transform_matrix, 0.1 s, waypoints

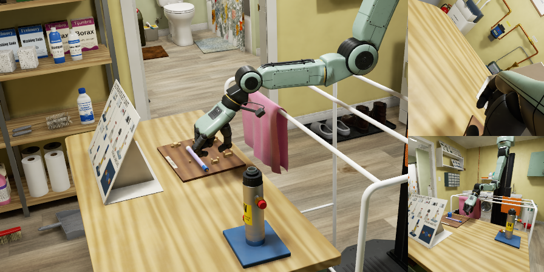R 680 -98 114, 4 -23 -97, 99 13 0, 22, tips 22 25 129, 23 81 130, 8 53 89, -13 48 80. Camera 1108 1253 830, -26 -87 -42, -94 32 -8
matrix: -0.128 0.991 0.036 0.680 0.964 0.133 -0.230 -0.098 -0.233 0.005 -0.972 0.114; gripper: 0.022; thumb: 0.022 0.025 0.129; index: 0.023 0.081 0.130; middle: 0.008 0.053 0.089; ring: -0.013 0.048 0.080

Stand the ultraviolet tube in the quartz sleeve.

matrix: -0.121 0.992 0.038 0.679 0.964 0.126 -0.233 -0.158 -0.236 0.008 -0.972 0.081; gripper: 0.018; thumb: 0.022 0.030 0.129; index: 0.023 0.082 0.130; middle: 0.007 0.053 0.090; ring: -0.013 0.048 0.079
